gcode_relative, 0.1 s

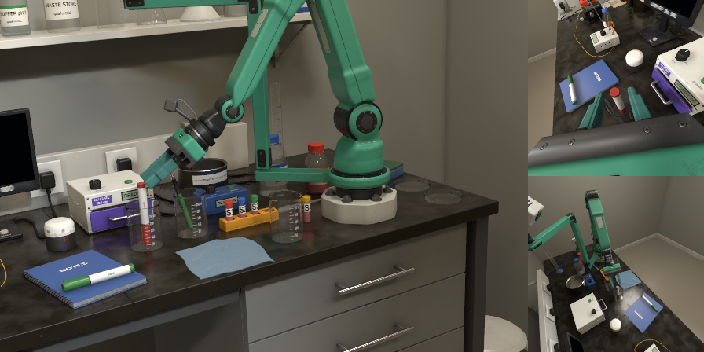R 257 -395 1046, 45 -69 -57, -84 -54 0, 42. Camera 1576 219 1445, -93 -26 -27, -26 97 -5

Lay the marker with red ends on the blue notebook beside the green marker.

G91 G1 X0.9 Y-1.4 Z-2.5 A0.0 B0.1 C-0.1 S42.1
